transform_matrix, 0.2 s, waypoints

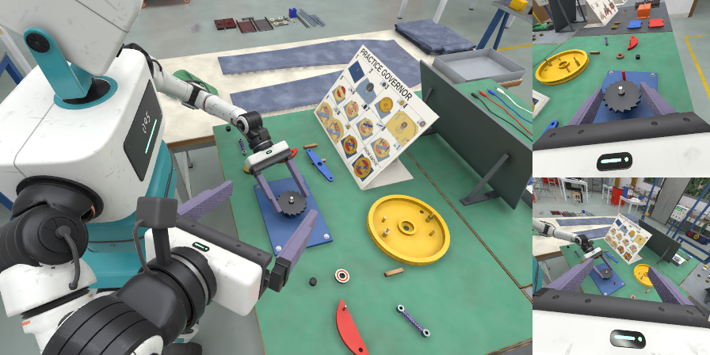R 369 -204 387, 48 77 -42, 87 -49 9, 128. L 453 32 62, 43 -74 -51, -87 -50 -1, 87. Base. Camera 359 -446 735, 3 65 -76, 100 -5 0
right matrix: 0.140 0.866 0.480 0.369 0.403 -0.493 0.771 -0.204 0.905 0.085 -0.418 0.387; gripper: 0.128
left matrix: 0.248 -0.866 0.435 0.453 -0.443 -0.500 -0.744 0.032 0.862 -0.008 -0.508 0.062; gripper: 0.087
base: 0.000 0.000 0.000

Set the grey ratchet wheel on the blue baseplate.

right matrix: 0.140 0.866 0.481 0.369 0.402 -0.493 0.771 -0.204 0.905 0.085 -0.418 0.387
left matrix: 0.235 -0.866 0.442 0.453 -0.435 -0.500 -0.749 0.033 0.869 -0.016 -0.494 0.053; gripper: 0.077
